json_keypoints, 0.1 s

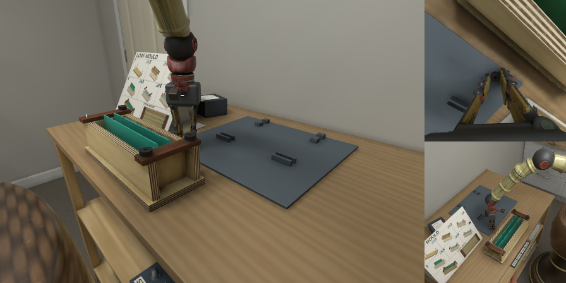R 560 344 30, 0 0 -100, -67 74 0, 24. Base. Camera 183 -218 325, 59 70 -40, 76 -65 -1
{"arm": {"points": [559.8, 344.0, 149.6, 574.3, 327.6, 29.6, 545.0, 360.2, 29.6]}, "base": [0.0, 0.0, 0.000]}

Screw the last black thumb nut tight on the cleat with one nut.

{"arm": {"points": [559.0, 344.6, 181.7, 566.3, 336.9, 61.7, 552.6, 352.0, 61.7]}}
